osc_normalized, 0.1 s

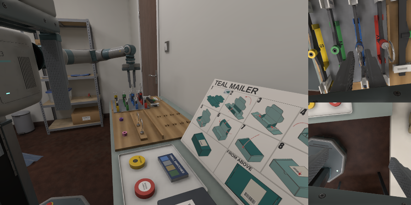R 456 -392 277, 0 0 -100, 0 -100 0, 128. L 504 519 156, 0 0 -100, 97 25 0, 22. Base. Camera 612 -589 352, 5 96 -29, 100 -6 -3

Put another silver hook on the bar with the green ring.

[0.000, 0.000, 0.000, 0.000, 0.000, 0.000, -1.00, 0.015, -0.109, 0.069, 0.000, 0.000, 0.000, 0.65, 0.000, 0.000, 0.000]
